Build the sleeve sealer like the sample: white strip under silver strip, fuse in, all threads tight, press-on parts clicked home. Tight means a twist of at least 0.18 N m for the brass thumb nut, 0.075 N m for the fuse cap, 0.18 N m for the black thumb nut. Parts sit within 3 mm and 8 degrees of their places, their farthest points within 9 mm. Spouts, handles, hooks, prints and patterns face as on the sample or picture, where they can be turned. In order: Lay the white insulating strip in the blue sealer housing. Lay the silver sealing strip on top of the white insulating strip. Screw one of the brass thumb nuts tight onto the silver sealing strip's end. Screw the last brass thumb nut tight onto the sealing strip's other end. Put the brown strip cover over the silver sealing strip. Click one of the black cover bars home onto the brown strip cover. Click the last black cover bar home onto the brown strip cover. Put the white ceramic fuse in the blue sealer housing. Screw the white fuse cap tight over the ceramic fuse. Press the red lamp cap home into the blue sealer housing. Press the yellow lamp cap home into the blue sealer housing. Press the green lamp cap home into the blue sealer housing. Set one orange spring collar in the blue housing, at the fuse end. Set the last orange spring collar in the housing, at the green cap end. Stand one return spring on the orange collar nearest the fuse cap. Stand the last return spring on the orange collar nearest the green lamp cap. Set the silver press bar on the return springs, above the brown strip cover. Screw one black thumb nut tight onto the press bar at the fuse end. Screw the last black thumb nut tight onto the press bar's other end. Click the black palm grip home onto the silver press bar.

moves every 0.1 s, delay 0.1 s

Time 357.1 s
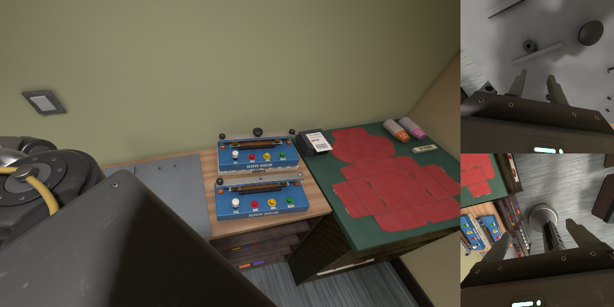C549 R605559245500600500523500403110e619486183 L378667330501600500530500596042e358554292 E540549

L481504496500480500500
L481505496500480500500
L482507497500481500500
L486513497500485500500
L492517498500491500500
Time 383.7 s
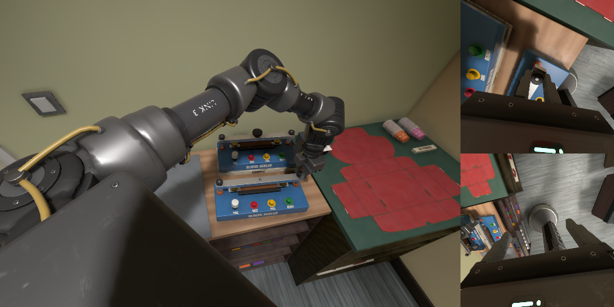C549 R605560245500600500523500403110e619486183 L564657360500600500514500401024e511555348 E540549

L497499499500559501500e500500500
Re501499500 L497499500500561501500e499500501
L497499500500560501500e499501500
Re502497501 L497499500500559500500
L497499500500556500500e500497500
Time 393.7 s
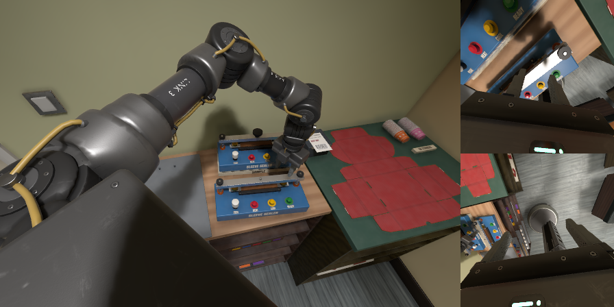C549 R605560245500600500523500403110e620486183 L542650360501600500567500425059e490546362 E540549

L442500499
L442500498
L442500498e444504513
L440500498500499501500
L441500499
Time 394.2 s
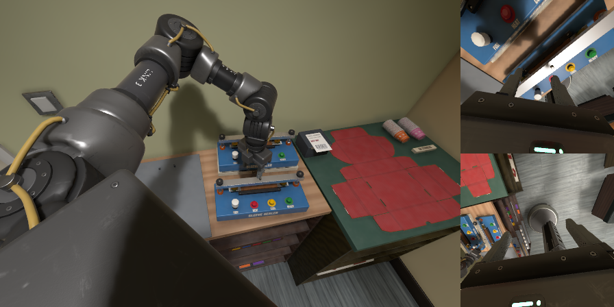C549 R605560245500600500523500403110e619486184 L512650359501600500567500426059e462546370 E540549

L442500499
L442500499e437509499
L443500498e436510495
L442501499e439506491
L442502499e440504486
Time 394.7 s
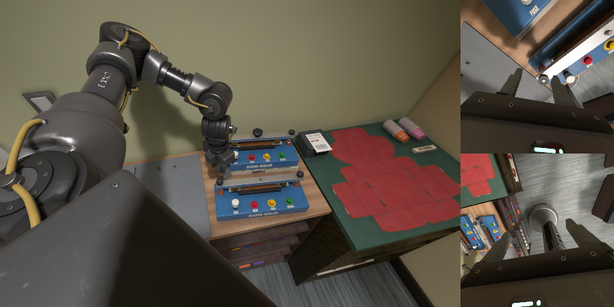C549 R605560245500600500523500403110e620487184 L483650359501600500567500426059e432550368 E540549

L441504499e436509481
L442506498e438512476
L443506499
L443508498
L443508499
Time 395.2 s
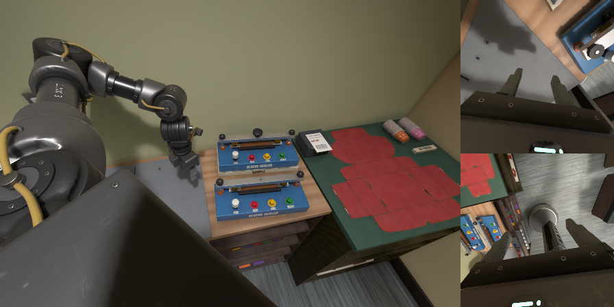C549 R605560245500600500523500403110e620486183 L454652358500600500567500426059e401553356 E540549

L443509499
L442509498
L442509498500499500500
L443508499
L442508499
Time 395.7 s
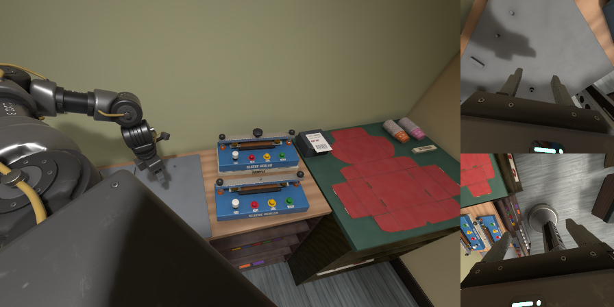C549 R605560245500600500523500403110e620486183 L425657358501600500568499427059e378556335 E540549

L443508499e472505459
L442509499
L443509498
L442509498
L443508499
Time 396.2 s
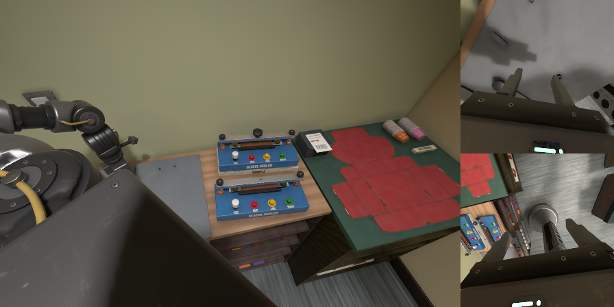C549 R605560245500600500523500403110e620486183 L396662357501600500568499427059e366557317 E540549

L443508499e491500480
L443509499e493501484
L449510499e496502490
L456511499e498503494
L471514500
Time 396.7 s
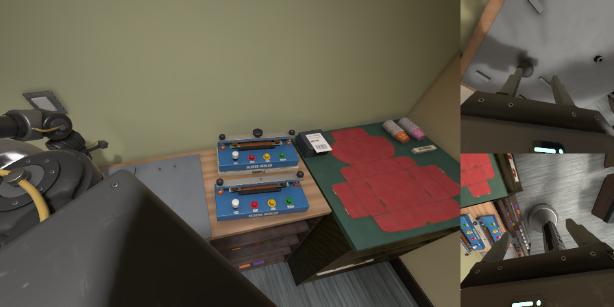C549 R605560245500600500523500403110e620487184 L370667357501600500568499427059e363557310 E540549

L485517500
L496511501
L499505500
hold
hold
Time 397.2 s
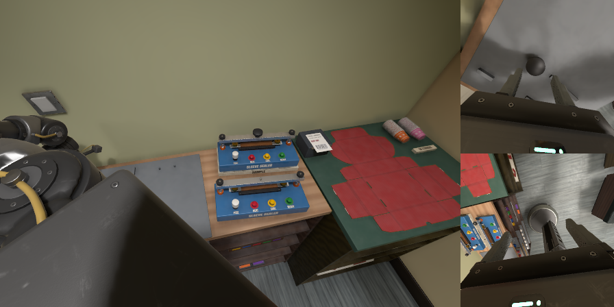C549 R605560245500600500523500403110e620486183 L365671357500600500568500427059e364559312 E540549

hold
hold
hold
L501500500
hold
L501500499
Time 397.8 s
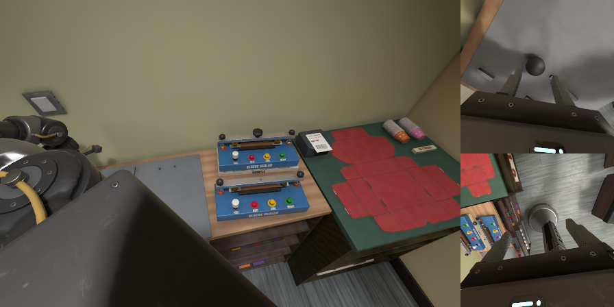C549 R605560245500600500523500403110e620486183 L366671357500600500568500427059e364559312 E540549

hold
hold
hold
L501507505
L501513509500501500500
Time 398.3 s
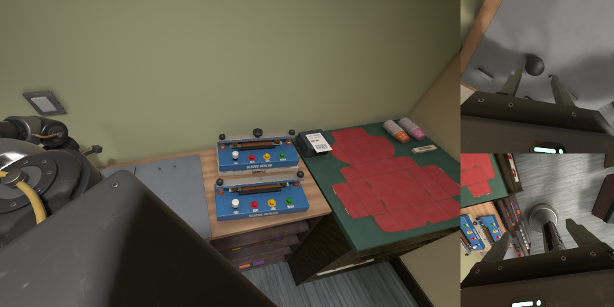C548 R605560245500600500523500403110e620486184 L366673358500600500568500427059e364559313 E540549

L501515509
L500513505500500501500
L497510503501500501500e509492519
L499511500e515484531
L501510497e515486527
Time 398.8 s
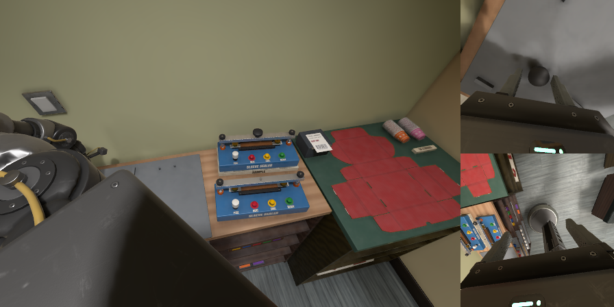C549 R605560245500600500523500403110e620486183 L365679360499600501567501426059e370557323 E540549

L504507498
hold
hold
hold
L500500499499500500478
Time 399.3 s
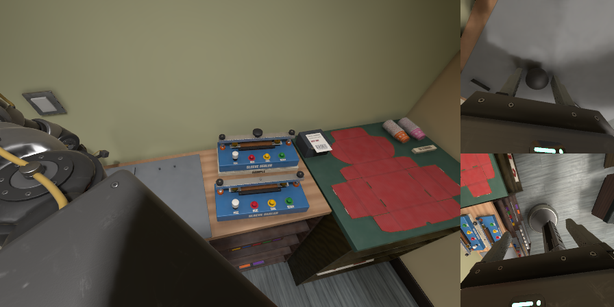C549 R605560245500600500523500403110e620486183 L366681359500600501567501426059e372556327 E540549

hold
L500500500500500500500
hold
hold
hold
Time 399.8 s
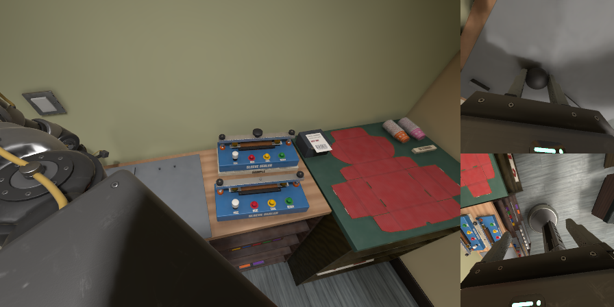C549 R605560245500600500523500403110e620486183 L366681359500600500567500426042e372556327 E540549

L500499500500500500494
hold
hold
hold
L504487499e494492492
L511473500
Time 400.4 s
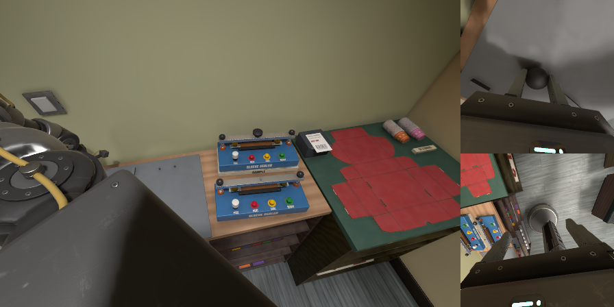C549 R605560245500600500523500403110e620486183 L366680359500600500567500426042e371555326 E540549

L527471499
L544477499
L556483499
L558485499
L558487500
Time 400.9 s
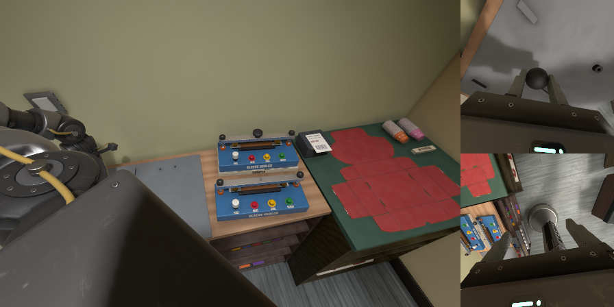C548 R605560245500600500523500403110e620487184 L385669359499600501567501426042e369552323 E540549

L556487499
L556487499e511508517
L557486498
L558485499
L557486499
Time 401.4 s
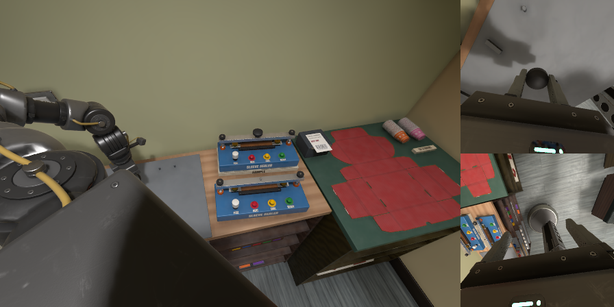C549 R605560245500600500523500403110e620486184 L413661358500600501567501426042e375554332 E540549

L557487499
L558487499
L556486499
L557486499
L556486499e545499536
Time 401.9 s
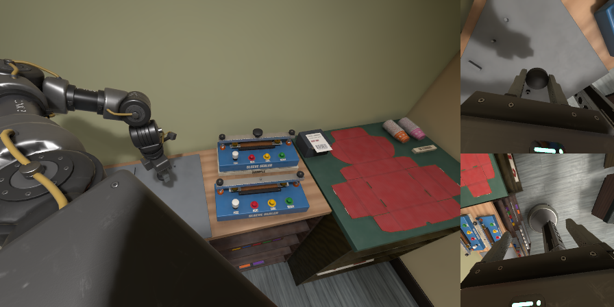C549 R605560245500600500523500403110e620486183 L445654358500600501567501426042e392557349 E540549

L557486499
L556486499
L557488498
L557490499
L557493499e558494521
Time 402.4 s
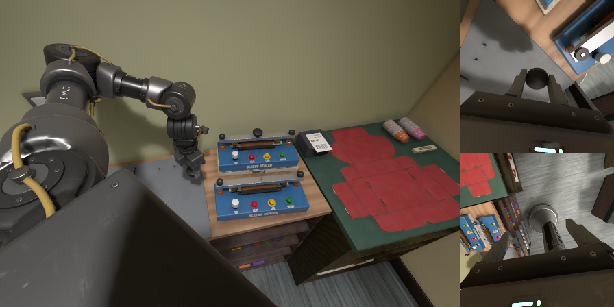C549 R605560245500600500523500403110e619486183 L471648357499600501567501426042e419556364 E540549

Re501500500 L558495499e561491517
L558496498e564487514
L559497499e563489509
L558497499500500499500e558492504
L558497499
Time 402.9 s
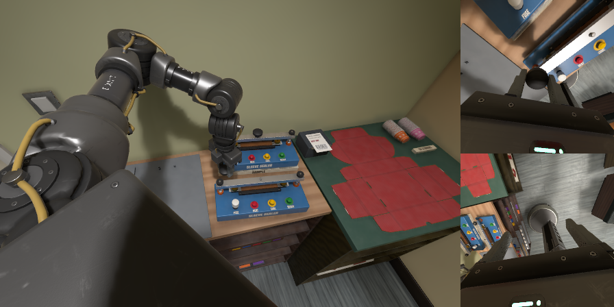C549 R605560245500600500523500403110e620486184 L500646357499600500567501426042e450551370 E540549

L556498499
L552500499
L545504499
L527511499
L511518500
